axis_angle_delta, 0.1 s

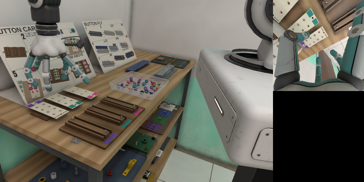R 600 -161 132, 0 1 -100, 30 96 1, 83, tips 0 -52 147, 112 -37 129, 28 39 147, -28 39 147, -112 -37 129. Base. Camera 264 410 393, 9 -91 -41, -99 -13 8

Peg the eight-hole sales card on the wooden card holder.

position: 0.1 -0.4 -4.1; rotation: -0.17 0.00 -0.99 1.4; gripper: 7.8; thumb: 0.0 0.3 -0.1; index: 0.1 0.0 0.0; middle: -0.1 -0.2 -0.1; ring: 0.1 -0.2 -0.1; little: -0.1 0.0 0.0
